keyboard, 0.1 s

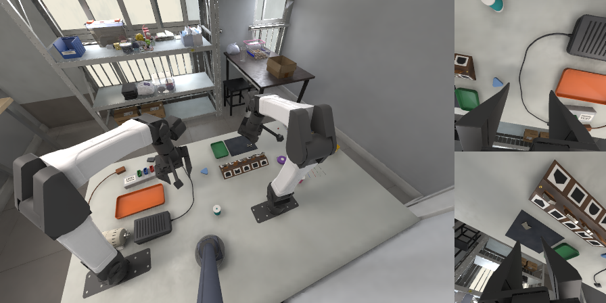R 141 543 538, -13 95 28, -40 21 -89, 39. L -188 524 302, 4 100 6, -94 5 -32, 75. Camera 641, 0 76 65, 100 0 0

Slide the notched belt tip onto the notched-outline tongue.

R> a4 f18 w13 k4 q6 l3
